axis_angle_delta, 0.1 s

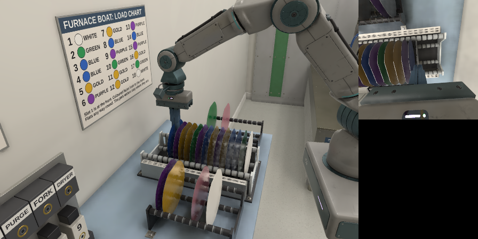R 611 -16 162, 0 0 -100, 99 -17 0, 0. Base. Camera 404 749 572, 22 -87 -44, -97 -22 -5

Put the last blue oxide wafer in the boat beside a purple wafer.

position: 0.0 0.0 -0.8; rotation: 0.04 -0.99 0.09 0.1
base: 0.0 0.0 0.0
